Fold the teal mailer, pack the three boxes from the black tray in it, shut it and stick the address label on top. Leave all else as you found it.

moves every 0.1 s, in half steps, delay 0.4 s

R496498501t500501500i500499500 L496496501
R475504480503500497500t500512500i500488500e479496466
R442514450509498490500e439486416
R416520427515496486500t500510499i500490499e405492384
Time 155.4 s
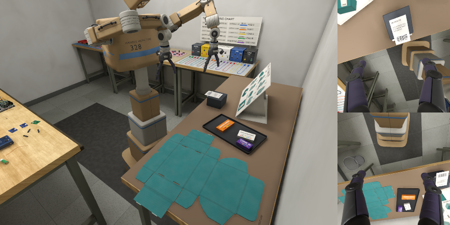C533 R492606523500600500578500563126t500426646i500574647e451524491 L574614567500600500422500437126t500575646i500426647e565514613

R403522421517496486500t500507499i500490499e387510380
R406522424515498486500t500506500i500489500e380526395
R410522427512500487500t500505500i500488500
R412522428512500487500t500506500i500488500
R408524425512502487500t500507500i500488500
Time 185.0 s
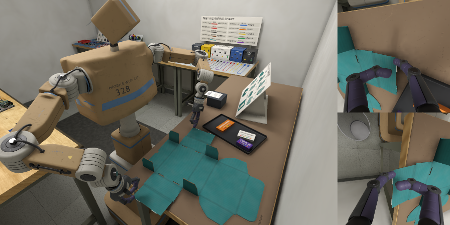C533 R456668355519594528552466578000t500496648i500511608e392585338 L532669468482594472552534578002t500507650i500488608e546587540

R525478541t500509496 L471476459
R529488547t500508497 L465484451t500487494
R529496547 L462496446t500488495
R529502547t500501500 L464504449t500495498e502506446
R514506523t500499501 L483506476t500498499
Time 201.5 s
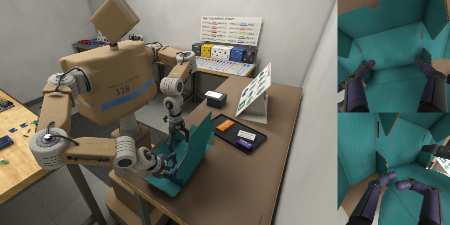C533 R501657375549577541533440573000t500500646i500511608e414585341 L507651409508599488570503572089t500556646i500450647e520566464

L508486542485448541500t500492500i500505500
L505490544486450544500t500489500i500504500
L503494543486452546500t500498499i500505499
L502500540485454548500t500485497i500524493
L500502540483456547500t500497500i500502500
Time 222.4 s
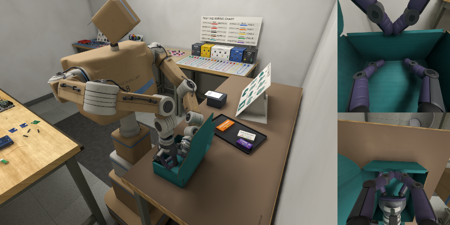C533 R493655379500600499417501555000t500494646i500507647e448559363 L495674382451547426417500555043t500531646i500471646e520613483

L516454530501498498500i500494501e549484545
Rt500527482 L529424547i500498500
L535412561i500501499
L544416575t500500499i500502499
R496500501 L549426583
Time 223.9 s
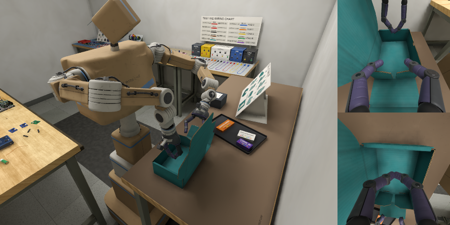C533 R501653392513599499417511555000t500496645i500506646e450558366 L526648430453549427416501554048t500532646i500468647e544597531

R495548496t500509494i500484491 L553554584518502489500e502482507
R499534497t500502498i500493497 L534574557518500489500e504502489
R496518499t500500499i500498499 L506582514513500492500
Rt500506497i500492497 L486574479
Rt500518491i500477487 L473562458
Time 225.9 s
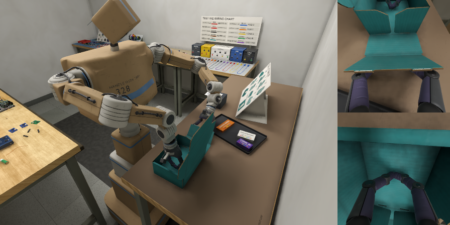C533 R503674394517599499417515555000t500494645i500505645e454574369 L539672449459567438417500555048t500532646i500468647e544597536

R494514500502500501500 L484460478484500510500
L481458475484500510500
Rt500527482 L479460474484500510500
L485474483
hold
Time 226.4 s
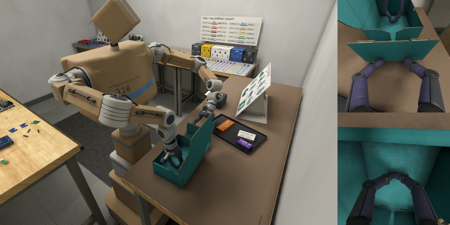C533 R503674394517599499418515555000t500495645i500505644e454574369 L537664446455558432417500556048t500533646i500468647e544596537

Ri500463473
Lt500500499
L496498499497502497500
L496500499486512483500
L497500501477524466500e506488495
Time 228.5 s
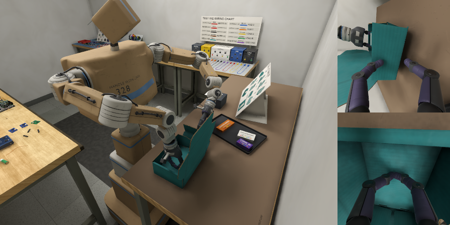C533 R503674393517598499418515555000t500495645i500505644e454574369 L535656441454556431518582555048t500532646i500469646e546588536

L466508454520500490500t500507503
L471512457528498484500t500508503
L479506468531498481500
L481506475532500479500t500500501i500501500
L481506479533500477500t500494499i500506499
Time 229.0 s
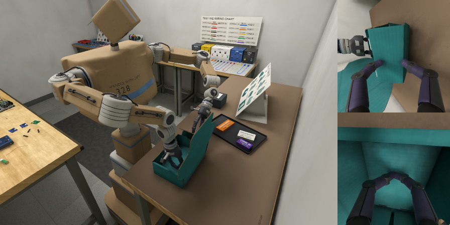C533 R503674394517598499418515555000t500495645i500505644e454574369 L529654433457563435536578552044t500527644i500467647e548586528

L483508480533500477500t500490498i500512498e484462405
L488514486532500479500t500493498i500509499e478466405
L491522489532500479500t500494499i500508499
L494530494529498482500i500505500
L494532494521498486500t500499500i500502500
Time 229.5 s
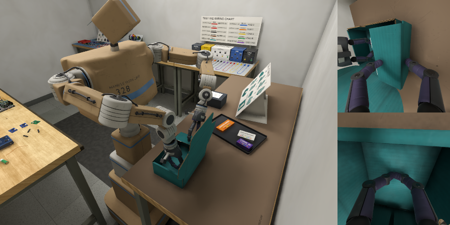C533 R503674393517599499418515555000t500495645i500505644e454574369 L523658425471585457548552571048t500532647i500468646e547578504

L493522496511500491500i500499501
L494510498t500500501i500498501
Li500498501
Lt500499500
Lt500500499i500499500
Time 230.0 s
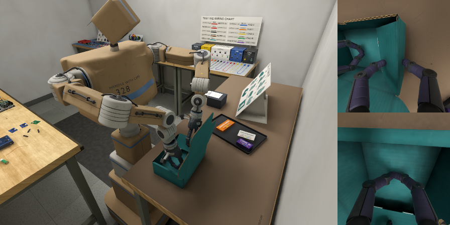C533 R503674393517598499418515555000t500495645i500505644e454574369 L523664423485596478554527580036t500527645i500475645e540575487

Lt500498499i500502499
L497502501t500494498i500508498
L501504504502500501500
L502504507t500494499i500508499
L500502506t500493499i500508498
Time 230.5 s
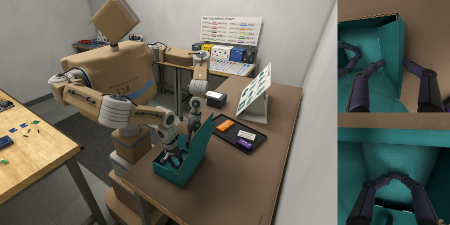C533 R503674393517598499418515555000t500495645i500505644e454574369 L522665423487597479554525580040t500528646i500472646e540575487

L502502507501500498500t500493499i500509498
L502502507503500499500t500493499i500512497
L502500507503500499500t500494499i500514496
L502500507503500497500t500494499i500516496
L502500507503500497500t500493498i500515495
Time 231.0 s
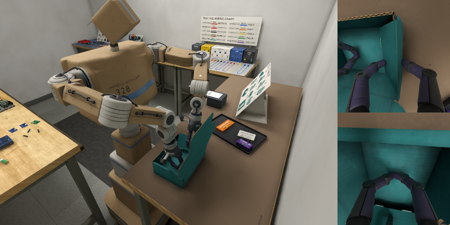C533 R503674393517598499418515555000t500495645i500505644e454574369 L523666424486597479554525580032t500524645i500475646e540576487

L502498507505500497500t500493498i500517494
L503498509t500492498i500519493
L503500509503500497500t500492498i500521492
L503500509506500495500t500492498i500523491
L502498507511500493500i500525490
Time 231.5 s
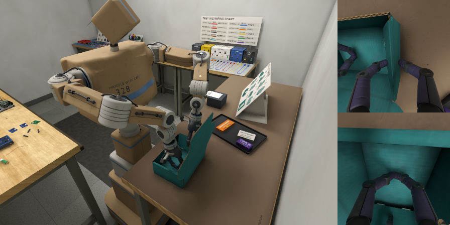C533 R503674393517598499418515555000t500495645i500505644e454574369 L524666425488597481555522581021t500517644i500480645e540575487

L500500506516498488500t500493497i500526489
L501502504519498487500t500492497i500527488
L501508504516500488500i500527488
L501514504511500493500t500491496
L502518507508500496500t500490496i500526488
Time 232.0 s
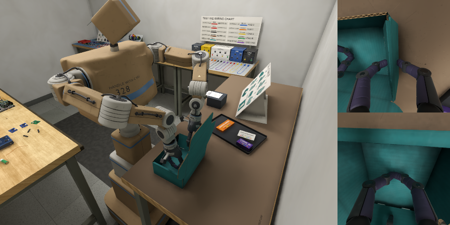C533 R503674393517598499418515555000t500495645i500505644e454574369 L524667425491599486555517581017t500514644i500480645e538575484

L500522506506500495500t500488496i500527487
L501516504t500488496
L501512504503500499500t500488495
Lt500487494i500523489
hold
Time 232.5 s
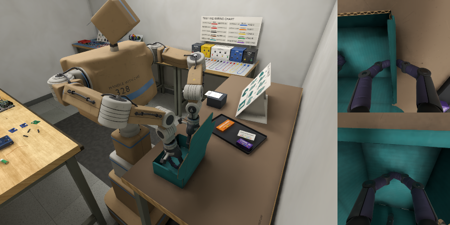C533 R503674393518598499418515555000t500495645i500505644e454574369 L524669426498600497556504583008t500512642i500487643e532574475

Lt500486494i500525488
hold
hold
R494496505504502501500t500522486i500469479e502494501
R498472508506502500500t500502496i500491494
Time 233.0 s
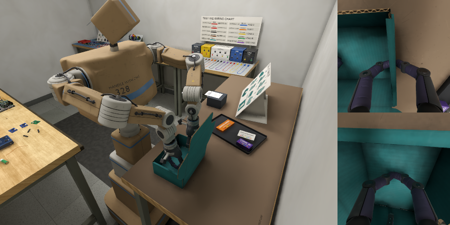C533 R503674393518598499418515555000t500495645i500505644e454574369 L524669426499600498556502583004t500510642i500490641e531575474

R512462521521500494500t500481501i500516501 L499510504
R525470539538498487500t500478501i500525502 Lt500484492
R534484553548498482500t500480502
R537490556550496480500
R540494559553496479500
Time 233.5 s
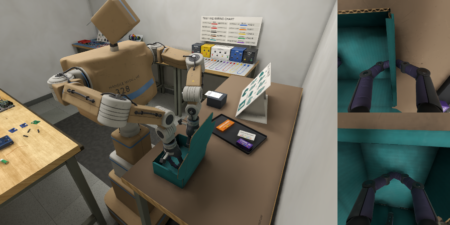C533 R503671394518598502418514556000t500493644i500505644e453572367 L524669426499600498556502583003t500510642i500491641e531575474

R540498559551496478500
R538510558545498478500
R537522556536498480500
R529526547523500486500
R521524538511500493500
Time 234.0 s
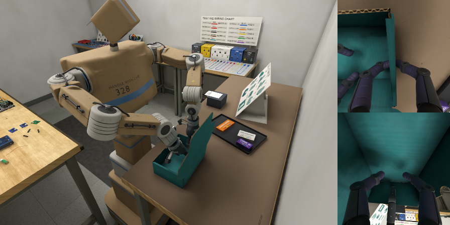C533 R512668407530587538418504557042t500470646i500529646e446580360 L524669426500600498556502583003t500510642i500491641e531575474

R516520528
R510520520501500498500
R505514510
R498514506
Rt500500501i500499501
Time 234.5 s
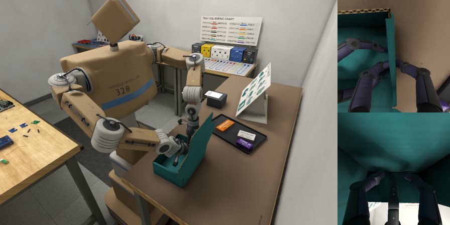C533 R521673420540570559417500556042t500470646i500530646e446594364 L524669426500600498556502583003t500510642i500491641e531575474

Rt500504500i500494500
Rt500507499i500489499 Lt500485493i500523489
L499508504t500493497i500512495
L499506504t500501500i500501500
Rt500505499i500491499 L499488504494500505500t500502500i500498500
Rt500504499i500492499 L499460504487500508500t500502500
Rt500503500i500493500 L499436504484500512500
Ri500493500 L499426502487500508500
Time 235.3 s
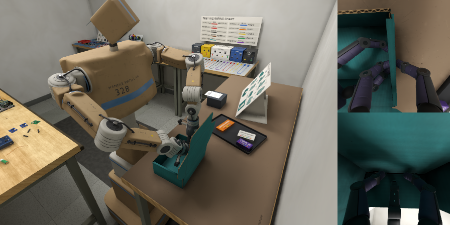C533 R522674422541569560417501556041t500472646i500530646e447596367 L524669426500600499556501583003t500510642i500491642e531575474

Ri500492500 L499436502492506506500
L497452501496516501500e503464509
Ri500493499e507504511 L499468502499536497500t500501501i500498501
Rt500502500i500494500 L497482501501562492500t500505502i500495503
Ri500495500 L498486499499580489500t500506503i500493504
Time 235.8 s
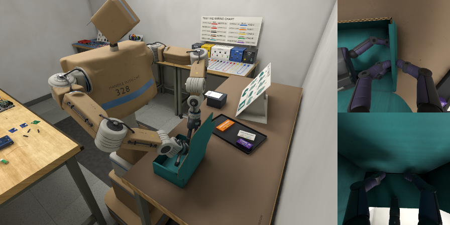C533 R522674422541569560417501556041t500472645i500530646e447596366 L524659426494599490555512582009t500513642i500488642e537570482

Rt500501500i500495500 L497494501497584489500t500506502i500494503
Ri500496500 L498492499498564493500i500495502
L499496502499532496500t500502501
Ri500495500
Rt500502500i500494500
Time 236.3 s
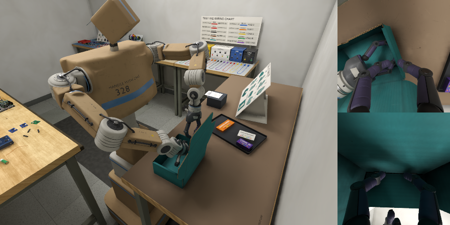C533 R522674422541569560417501556041t500472646i500530646e447595366 L524652425494599490584510554017t500517644i500484644e536561481

Rt500503500i500493500
hold
L501498504
L502498507
hold
Rt500502500i500494500
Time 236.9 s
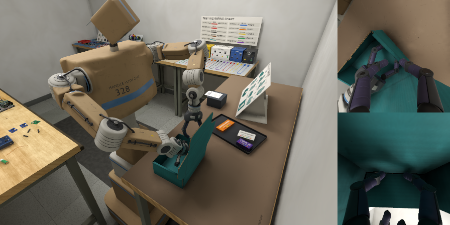C533 R522674422541569560417501556041t500472645i500530646e447596366 L524651425495599491596507527025t500521646i500480646e535559480

Ri500495500
hold
L499498502500508500500t500495500i500504500
L499500502503538497500
L497500501504570493500t500495500i500504500
L498500499505586491500t500495500i500504500
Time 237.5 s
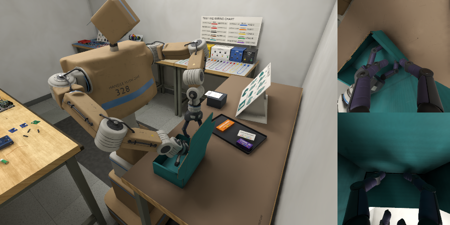C533 R522674422541569560417501556041t500472645i500530646e447595366 L524651425495599491596507528025t500521646i500480646e535559481

L498502499505586491500t500495500i500504500
L497504501505580491500t500495500i500504500
L499508502504568493500t500495500i500504500
L501518503503540497500t500495500i500504500
L499526502501516498500t500495500i500504500
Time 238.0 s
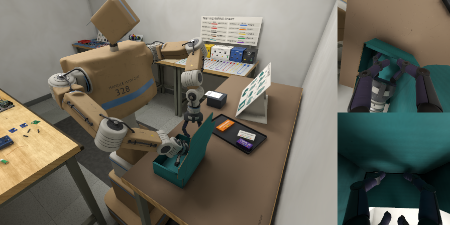C533 R522674422541569560417501556041t500472645i500530646e447595366 L524652425496600497598503480013t500514646i500485646e532557477

L499530504i500504500
L496538505i500504500
L498536508
Rt500502500i500496500 Li500503501
hold
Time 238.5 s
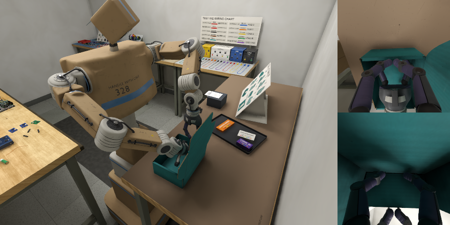C533 R522674422541569560417501556041t500472646i500530646e447596367 L524655424500600499583499444000t500506646i500489646e528556472

Rt500501500i500497500 L499528510
L499514510t500497499i500506498
L497502510t500486493i500522489
Rt500502500i500495500 L498500508t500476485i500535476
Rt500504500i500492500 Lt500474483i500537473
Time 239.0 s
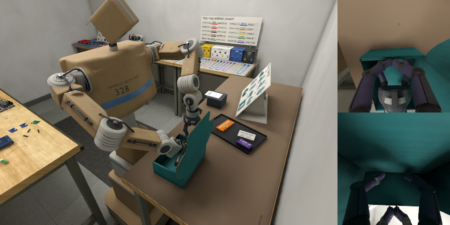C533 R522674422541569560417501556041t500472646i500530646e447596367 L524655424501600500583499444000t500504644i500492645e527557472

Ri500491499 Li500537473
L498500506t500475483
R493508502t500508498i500486498 L498492506499498502500t500476484i500536474
R483488486494500505500t500518495i500472492 L500464506497498503500t500487491i500524485e506472514
R468468467489500509500t500529488i500463483 L502430507489500507500t500507499i500501497
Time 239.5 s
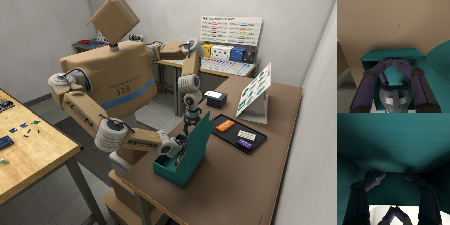C533 R523674422541569560417501556041t500473645i500530645e447596367 L524655425500600500583500444000t500503644i500493645e528557472

R459454445475500513500t500527488i500467482 L498396512474500517500t500519502i500486502
R451464436462502520500t500519492i500477488 L499378516460500527500t500518502i500483502
R452482439453504523500t500493506i500511509 L505368518450500532500i500486503
R457498444449504524500t500494506i500510509 L510370514448500532500
R457504442444502524500t500497504i500507506 L518370504446502531500e534500637
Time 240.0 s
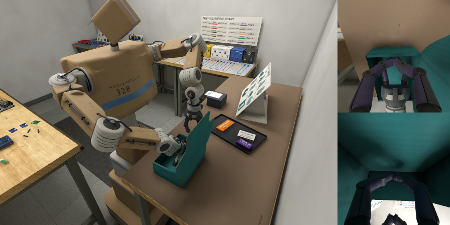C533 R518670415538575554417502556000t500492640i500502637e445588361 L524643425494600492583500444003t500511644i500491644e533548481

R461506446447502521500t500502501i500500502 L526380491449502528500
R474504462466502514500t500505500i500496500 L522420490465502518500
Rt500505500i500496500
R495500496t500505500i500496500
Rt500504498i500494497 L495498496
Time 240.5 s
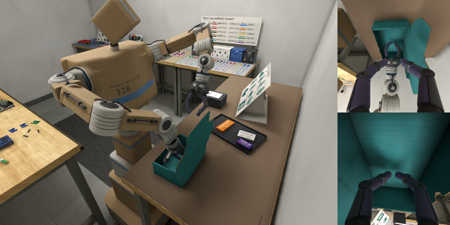C533 R507669401524595519418509556006t500488646i500511646e448575362 L526613427472584454583497444029t500523646i500478647e544544512

Rt500516491i500477487 L496498499
Rt500518490i500474485
R494498498497500501500t500511495i500484492 L501490498496500501500
R487506488489500503500t500503499i500494498 L514462483483500507500
R483516482482500505500t500501499i500498499 L528440463473500512500
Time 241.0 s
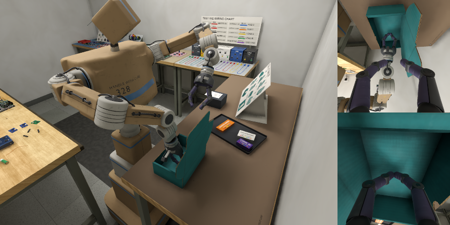C533 R505670397520598509418511556000t500494646i500506646e452573366 L528606425467577445583496444030t500523646i500478647e545546520

R487526488486500504500t500501499 L540456439476500509500
R494528494 L539486422486502506500
R496518499i500497499 L515516427
Rt500508496i500489496 L488530446
Rt500519490i500474486 L475538459498498499500
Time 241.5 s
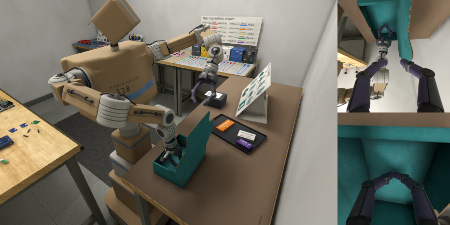C533 R503672394517598501418514555000t500493645i500506646e453573367 L533598420463568436583494445030t500523646i500478647e546547522

Rt500528482i500463473 L475536465
L484522478
R494510500 L492506493
Rt500500502i500500503
hold
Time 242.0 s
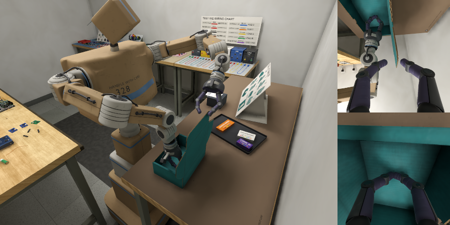C533 R503674394517599500418515555000t500494644i500504644e454574369 L534604405461564434583493444030t500523646i500478647e546552508

Rt500501502
Rt500509496i500490495
Rt500520489i500474484 L497498497
Rt500529481i500462471 L495498494
hold
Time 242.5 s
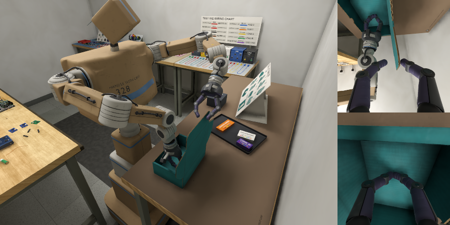C533 R503674394518598499418515555000t500493646i500504645e454574369 L532606403461564433583492444030t500523646i500478647e546554506

Ri500463472
hold
Lt500499500i500502500
Lt500496500i500506500
Lt500496500
Lt500496500i500506500
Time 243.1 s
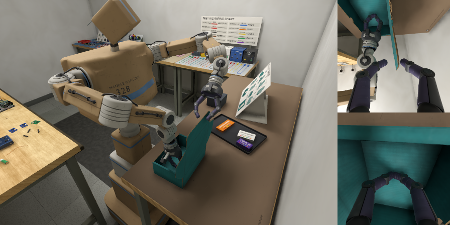C533 R504674394518598499418515555000t500494645i500504645e454574369 L532606402461564434583492444030t500523646i500478647e546554505

Lt500496500i500506500
Lt500496500i500506500
Lt500496500i500506499
Lt500496500i500506499
Lt500496500i500505500
Lt500495500i500504500
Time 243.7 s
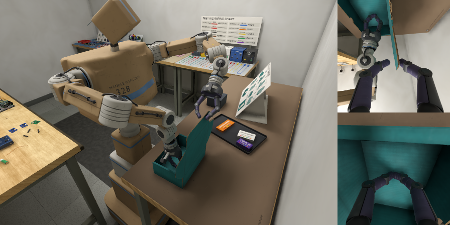C533 R504674394518598499418515555000t500494645i500504645e454574369 L532606402461564433583492444017t500518646i500485647e546554506

Lt500495500i500504500
Lt500495500
Lt500494497i500511495
Lt500484491i500527484
Lt500474483i500539471
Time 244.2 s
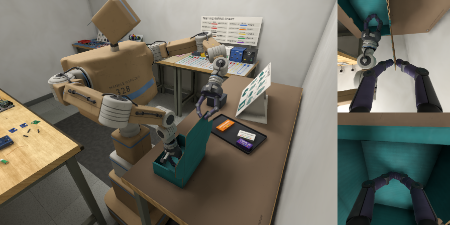C533 R504674394518598499418515555000t500494645i500504645e454574369 L532606402461564433583492444002t500511646i500493647e546554506

Lt500473483i500539470
L497496501t500473483i500539470
hold
hold
hold
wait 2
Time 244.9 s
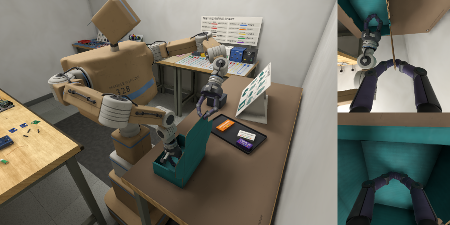C533 R504674394518598499418515555000t500494645i500504645e454574369 L532606402461564434583493444000t500508645i500495646e546554505

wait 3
L492498506496498486500
L481500515489498469500
L471504520484496457500e502480534
L469506524483496453500
L472510523484496451500
L478516518484494451500
L485522514484492451500
L490532512482492450500
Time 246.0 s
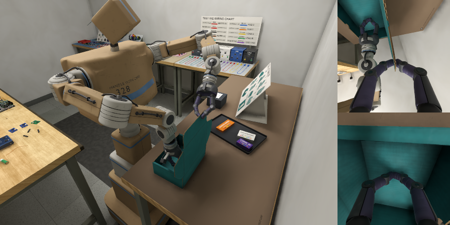C533 R504674394518598499418515555000t500494645i500504645e454574369 L529606404473565429581474447000t500508645i500495646e546552510

L494542506481494454500
L496552507477498455500t500471482i500537472
L494552506476500457500e516602501
L494546506477498461500t500472483i500537471
L492542504478498464500
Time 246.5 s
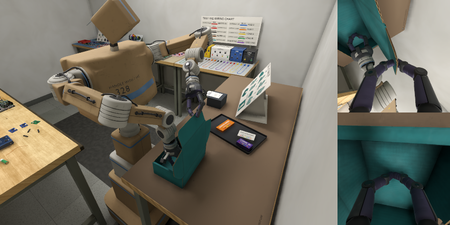C533 R503674394518598499418515555000t500494645i500503645e454574369 L525608407504556418564435458000t500510645i500497645e546551512

L497542503478498464500i500538469
L503542503477498461500
L508542501473498458500
L511542499471496457500
L511542497470496457500
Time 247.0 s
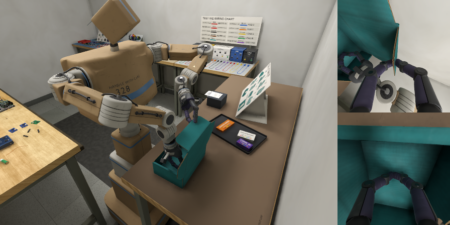C533 R504674394518598499418515555000t500494645i500504645e454574369 L523618408520533408536410476000t500509645i500496646e549576513

L511540497471496457500e453582496
L508530501480498471500e464558501
Lt500473484i500540468
hold
L501506504502498501500
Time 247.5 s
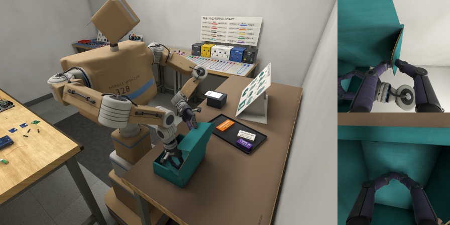C533 R504674394518598499418515555000t500494645i500504645e454574369 L525627407527499404499400501000t500509645i500496646e538609511

hold
hold
L489482513511508518500t500478488i500534475
L480460523522516536500t500491496i500515492
L481448534528520544500t500501500i500499500
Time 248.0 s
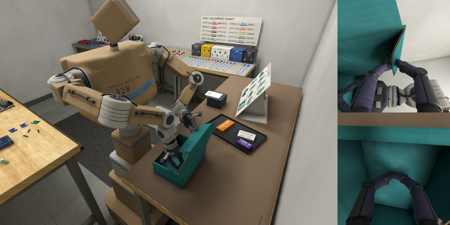C533 R504674394518598499418515555000t500494645i500504645e454574369 L526629406527490404489401507000t500509645i500496646e536612511

L492448546528522544500t500503500i500497500
L512454567523524545500t500504500i500496500
R491506501 L527466582521524546500t500516500i500481499
R489482503 L531478587524516550500t500520500i500479499
R487450507 L528486584527506553500t500513500i500483500
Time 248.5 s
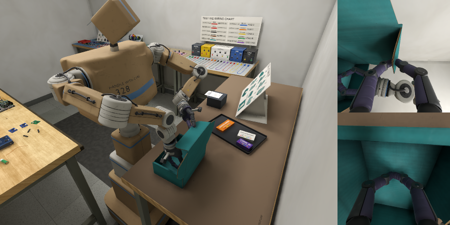C533 R504674394518598500418515555000t500494645i500504645e454574369 L523622410517510402512401492000t500511645i500494647e546594521

R487412508 L519498573529490553500t500503500i500492500
R482392511 L512508561532478550500
R472390516 L508514553534472546500
R462396515499504502500e481426494 L511514552536470547500
R442420496501522504500 L513516552536468547500
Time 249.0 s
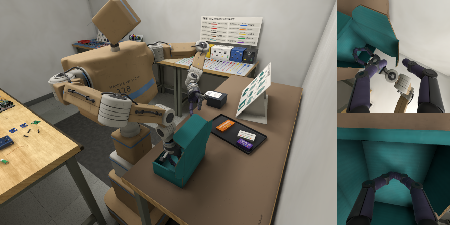C533 R502668395517599500418515555000t500494645i500504645e453568367 L530616430497531405550418471040t500530646i500474646e545570548

R426444470505544506500 L515516557538468546500
R416466446506558506500t500522486i500469479 L519522565540468546500
R415480436506564506500t500516491i500477487e437486447 L525526575541472542500e488488519
R417486432506568506500t500509495i500486493e431476453 L536536591540482532500e484502531
R419486432506568506500t500503498i500496498e427476458 L543544604536494520500e481508534
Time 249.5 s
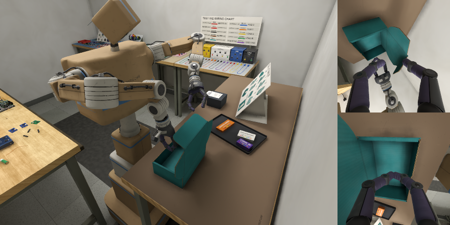C533 R495645397517599498421514559000t500494645i500504645e448554364 L533620443501554416582451470040t500528646i500472646e542563554

R419486432506568506500t500500499i500501500e421488456 L548548607531506508500
R420486433506566506500t500500499e418494460 L549546605527512500500
R418488428506566506500e413486468 L550548608526516498500
R419488430506566506500e414488475 L549548605524516497500
R419486430506568506500t500512494i500484491 L550550608524516497500e496514507
